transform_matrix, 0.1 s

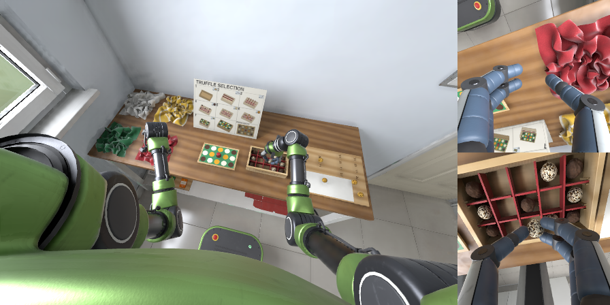R 554 -102 890, 0 -4 -100, -9 -100 4, 14, tips 0 -15 145, 12 17 147, -12 15 146. L 452 451 942, 0 0 -100, 39 92 0, 32, tips 0 25 145, 12 -24 146, -12 -24 147. Base. Camera 98 16 1709, 48 11 -87, 23 -97 0
right matrix: 0.996 -0.086 -0.001 0.554 -0.086 -0.996 -0.036 -0.102 0.003 0.036 -0.999 0.890; gripper: 0.014; thumb: 0.000 -0.015 0.145; index: 0.012 0.017 0.147; middle: -0.012 0.015 0.146
left matrix: -0.922 0.387 0.001 0.452 0.387 0.922 0.000 0.451 -0.001 0.000 -1.000 0.942; gripper: 0.032; thumb: 0.000 0.025 0.145; index: 0.012 -0.024 0.146; middle: -0.012 -0.024 0.147
base: 0.000 0.000 0.000

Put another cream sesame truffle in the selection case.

right matrix: 0.998 0.062 0.004 0.539 0.062 -0.997 -0.037 -0.059 0.002 0.037 -0.999 0.884; gripper: 0.000; thumb: 0.000 -0.007 0.142; index: 0.012 0.010 0.144; middle: -0.012 0.009 0.144
left index: 0.012 -0.023 0.146
